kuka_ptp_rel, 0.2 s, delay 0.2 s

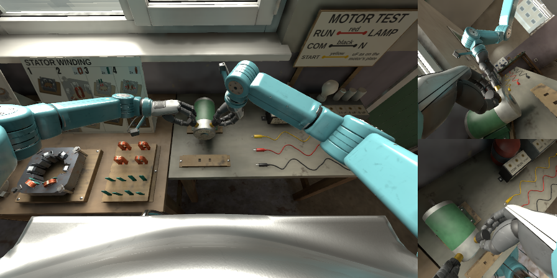R joints 55 17 -64 87 50 -92 140, 484 -34 909, -1 65 -76, 16 -75 -64, 19, tips 10 31 123, 24 64 125, 7 65 125. L joints 67 33 -101 63 1 51 61, 484 71 907, 1 -64 -77, -11 76 -64, 19, tips 19 -31 124, 24 -66 125, 5 -63 125. Torso joints 377. Base. Head 0 60. Camera 113 0 1417, 50 0 -87, 0 -100 0

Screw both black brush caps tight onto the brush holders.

R: PTP_REL {A1 0.30, A2 -1.75, A3 2.21, A4 -4.17, A5 2.24, A6 -2.14, A7 3.85}
R: GRIP(2.1)
R: SET_thumb({thumb_x 0.5, thumb_y -0.6, thumb_z 0.6})
R: SET_middle({middle_x -0.6, middle_y 1.4, middle_z 0.7})
L: PTP_REL {A1 0.57, A2 -2.76, A3 -0.10, A4 -4.85, A5 -2.51, A6 5.54, A7 -4.16}
L: GRIP(1.7)
L: SET_thumb({thumb_x -0.5, thumb_y 2.3, thumb_z 1.4})
L: SET_middle({middle_x 0.1, middle_y -1.5, middle_z 1.2})
